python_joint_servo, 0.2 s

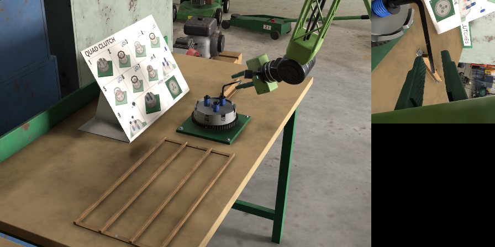R joints 13 40 116 -42 -42 -72, 957 -96 115, 84 26 -48, 46 14 88, 26. Torso joints 578. Base. Camera -248 809 765, 76 -45 -47, -51 -86 1
arm.servo_j([0.225, 0.706, 2.016, -0.726, -0.725, -1.258])
arm.gripper.move(0.026)
torso.move(0.578)
base.move(0.000, 0.000, 0.000)

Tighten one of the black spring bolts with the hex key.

arm.servo_j([0.222, 0.702, 2.013, -0.729, -0.700, -1.247])
